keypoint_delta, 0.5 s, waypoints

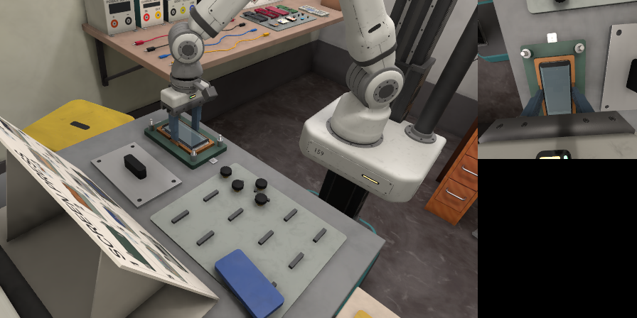R -81 506 711, 0 100 0, -67 0 -74, 57. Camera 544, 7 63 77, 99 -11 0

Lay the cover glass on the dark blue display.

R500507500496500496502500503
